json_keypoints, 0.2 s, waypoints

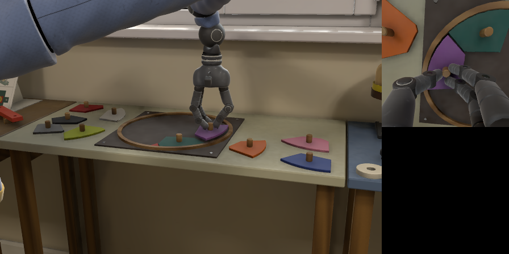R 807 -212 46, -1 1 -100, -46 89 1, 6, tips 0 -16 176, 15 16 179, -15 9 177. Base. Camera -231 -1037 455, 72 63 -31, 65 -76 -2
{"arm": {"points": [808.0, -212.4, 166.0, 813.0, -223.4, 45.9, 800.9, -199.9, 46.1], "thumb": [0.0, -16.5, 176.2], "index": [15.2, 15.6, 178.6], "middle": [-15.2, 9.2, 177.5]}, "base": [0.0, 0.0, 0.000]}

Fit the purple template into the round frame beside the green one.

{"arm": {"points": [810.8, -212.1, 159.3, 811.2, -220.8, 39.2, 802.0, -203.0, 39.5], "thumb": [0.0, -14.4, 175.3], "index": [15.2, 12.0, 177.5], "middle": [-15.2, 9.0, 177.4]}, "base": [-0.1, 0.2, 0.000]}
